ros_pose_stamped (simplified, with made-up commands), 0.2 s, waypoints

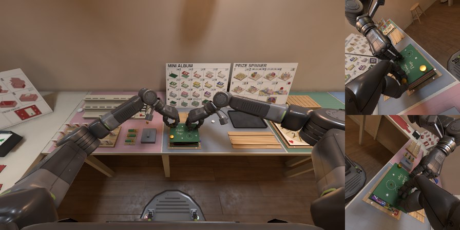R 455 -117 75, 0 0 -100, 0 100 0, 8, tips 15 35 124, 23 58 125, 6 59 125, -10 40 66, -22 39 59. L 474 7 77, 1 0 -100, 2 100 0, 8, tips 19 -37 123, 25 -61 125, 5 -57 124, -10 -40 59, -21 -40 54. Base. Head 0 47. Camera 86 -1 602, 66 0 -75, 0 -100 0
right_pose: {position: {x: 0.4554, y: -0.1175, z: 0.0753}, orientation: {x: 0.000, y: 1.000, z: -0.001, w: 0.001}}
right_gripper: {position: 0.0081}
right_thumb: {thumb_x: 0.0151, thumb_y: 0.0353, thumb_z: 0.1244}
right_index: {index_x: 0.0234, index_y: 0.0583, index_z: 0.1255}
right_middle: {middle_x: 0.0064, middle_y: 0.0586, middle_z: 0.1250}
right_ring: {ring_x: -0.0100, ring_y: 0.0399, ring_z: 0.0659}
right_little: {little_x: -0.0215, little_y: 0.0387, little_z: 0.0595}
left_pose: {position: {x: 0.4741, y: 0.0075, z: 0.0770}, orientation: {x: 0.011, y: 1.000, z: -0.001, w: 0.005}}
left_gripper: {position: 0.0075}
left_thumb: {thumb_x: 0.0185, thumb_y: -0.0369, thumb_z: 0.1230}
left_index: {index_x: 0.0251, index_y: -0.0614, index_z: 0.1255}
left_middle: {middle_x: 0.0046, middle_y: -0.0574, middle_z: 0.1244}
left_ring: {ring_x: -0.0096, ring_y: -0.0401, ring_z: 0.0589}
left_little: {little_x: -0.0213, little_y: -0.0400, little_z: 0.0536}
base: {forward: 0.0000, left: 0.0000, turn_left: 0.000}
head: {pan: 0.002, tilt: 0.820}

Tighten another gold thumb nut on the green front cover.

right_pose: {position: {x: 0.4542, y: -0.1186, z: 0.0698}, orientation: {x: 0.000, y: 1.000, z: -0.002, w: 0.001}}
right_gripper: {position: 0.0114}
right_thumb: {thumb_x: 0.0150, thumb_y: 0.0334, thumb_z: 0.1247}
right_index: {index_x: 0.0237, index_y: 0.0608, index_z: 0.1264}
right_middle: {middle_x: 0.0064, middle_y: 0.0587, middle_z: 0.1251}
right_little: {little_x: -0.0211, little_y: 0.0388, little_z: 0.0594}
left_pose: {position: {x: 0.4703, y: 0.0095, z: 0.0777}, orientation: {x: 0.141, y: 0.990, z: -0.001, w: 0.000}}
left_gripper: {position: 0.0000}
left_thumb: {thumb_x: 0.0165, thumb_y: -0.0589, thumb_z: 0.1130}
left_index: {index_x: 0.0210, index_y: -0.0439, index_z: 0.1184}
left_middle: {middle_x: 0.0051, middle_y: -0.0464, middle_z: 0.1190}
left_ring: {ring_x: -0.0096, ring_y: -0.0410, ring_z: 0.0572}
left_little: {little_x: -0.0213, little_y: -0.0410, little_z: 0.0516}
